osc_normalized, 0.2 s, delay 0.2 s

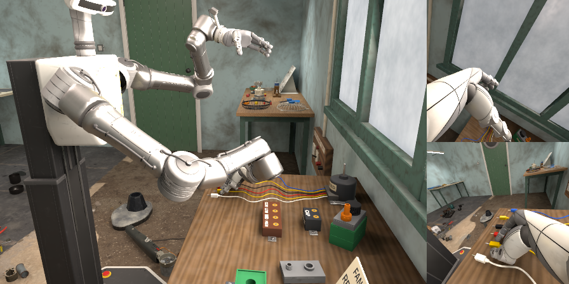R 504 -6 15, -70 3 -71, 4 100 0, 7, tips 16 34 134, 16 68 135, 7 47 81, -11 44 71. L 625 104 513, 41 -77 -49, -89 -46 -3, 104, tips 9 10 133, 25 -112 135, 7 -113 135, -11 -113 131. Base. Camera 508 -1086 547, -3 95 -30, 100 3 -2

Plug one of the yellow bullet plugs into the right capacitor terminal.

[-0.002, 0.002, -0.001, 0.000, 0.000, 0.000, 0.98, 0.006, 0.019, -0.001, 0.000, -0.009, 0.000, 0.000, 0.000, 0.000, 0.000, 0.000, 0.000, 0.000, 0.000, 0.000, 0.000, 0.000, 0.000, -1.00, 0.000, 0.000, 0.000, 0.000, 0.000, 0.000, 0.000, 0.000, 0.000, 0.000, 0.000, 0.000, 0.000, 0.000, 0.000]
